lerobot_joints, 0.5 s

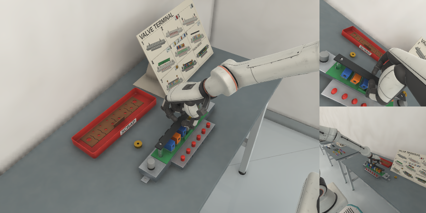R joints 5 7 121 -1 16 -7, 632 -30 908, 3 0 -100, 100 -8 3, 8, tips 24 45 155, 25 84 156, 9 64 89, -15 61 79, -31 60 72. Torso joints 449. Base. Camera 306 631 1695, 38 -61 -69, -86 -51 -1
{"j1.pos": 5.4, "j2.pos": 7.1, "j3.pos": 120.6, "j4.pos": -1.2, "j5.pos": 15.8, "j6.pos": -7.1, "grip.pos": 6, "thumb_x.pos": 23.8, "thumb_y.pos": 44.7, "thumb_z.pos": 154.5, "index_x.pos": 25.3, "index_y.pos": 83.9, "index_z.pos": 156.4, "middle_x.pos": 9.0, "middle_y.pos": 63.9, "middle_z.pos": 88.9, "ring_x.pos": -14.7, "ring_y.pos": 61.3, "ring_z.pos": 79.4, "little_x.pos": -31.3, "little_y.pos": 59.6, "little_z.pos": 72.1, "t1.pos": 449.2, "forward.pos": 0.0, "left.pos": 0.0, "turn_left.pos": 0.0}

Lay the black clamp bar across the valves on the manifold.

{"j1.pos": 5.6, "j2.pos": 7.9, "j3.pos": 121.3, "j4.pos": 0.2, "j5.pos": 14.1, "j6.pos": -7.1, "grip.pos": 0, "thumb_x.pos": 24.9, "thumb_y.pos": 59.4, "thumb_z.pos": 147.8, "index_x.pos": 27.6, "index_y.pos": 70.9, "index_z.pos": 149.5, "middle_x.pos": 9.0, "middle_y.pos": 64.0, "middle_z.pos": 88.8, "ring_x.pos": -15.0, "ring_y.pos": 61.7, "ring_z.pos": 79.1, "little_x.pos": -30.3, "little_y.pos": 58.8, "little_z.pos": 72.9, "t1.pos": 449.3, "forward.pos": 0.0, "left.pos": 0.0, "turn_left.pos": 0.0}
